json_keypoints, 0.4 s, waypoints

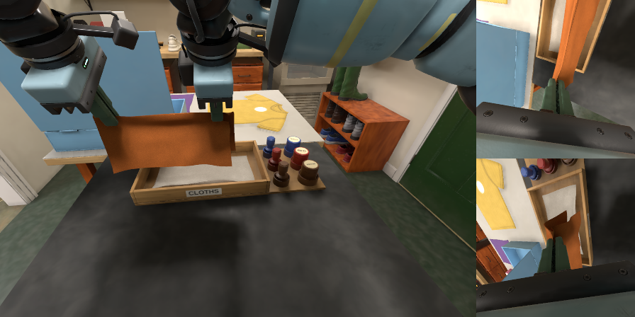R 594 1 1030, 46 0 -89, -89 -1 -46, 3. L 590 188 1030, 45 0 -89, -89 -1 -45, 2. Base. Camera 245 -8 1177, 81 -7 -59, -9 -100 0
{"right": {"points": [538.7, 1.0, 1136.7, 603.6, 1.4, 1035.2, 583.5, 1.1, 1024.9]}, "left": {"points": [535.7, 188.2, 1137.2, 580.0, 188.1, 1025.2, 599.8, 188.4, 1035.2]}, "base": [0.0, 0.0, 0.000]}

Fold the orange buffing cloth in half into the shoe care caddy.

{"right": {"points": [608.6, -28.2, 1117.1, 682.5, -27.3, 1021.7, 661.3, -27.6, 1008.5]}, "left": {"points": [605.9, 158.2, 1118.1, 660.4, 158.6, 1010.7, 677.4, 158.7, 1021.2]}, "base": [-0.1, -0.1, 0.000]}
